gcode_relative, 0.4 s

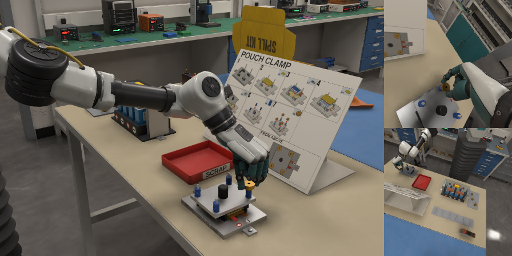R 276 -804 77, 0 0 -100, 12 -99 0, 2, tips 1 34 125, 28 58 126, 6 44 70, -10 41 62, -22 41 57. Base. Camera -400 -1070 514, 79 47 -40, 51 -86 -1

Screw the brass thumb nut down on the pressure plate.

G91 G1 X0.0 Y0.0 Z0.0 A0.0 B0.0 C0.0 S0.0
M100 (thumb) 3.6 -1.9 -1.7
M100 (index) -4.3 1.9 -0.5
